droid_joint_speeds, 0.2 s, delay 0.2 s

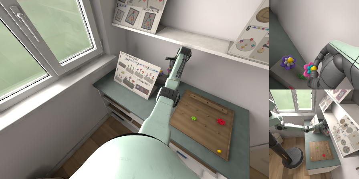R joints 28 60 51 10 -76 -16, 828 -332 988, 0 0 -100, 98 -19 0, 4, tips 22 39 128, 24 69 131, 8 54 76, -13 51 67. Torso joints 583. Base. Camera 107 -1 1559, 64 0 -77, 0 -100 0

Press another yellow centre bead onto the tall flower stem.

[0.00, 0.00, 0.00, 0.00, 0.00, 0.00, 0.95, -0.001, -0.019, 0.000, -0.001, 0.020, 0.001, 0.000, 0.000, 0.000, 0.000, 0.000, 0.000, 0.000, 0.000, 0.000, 0.00]
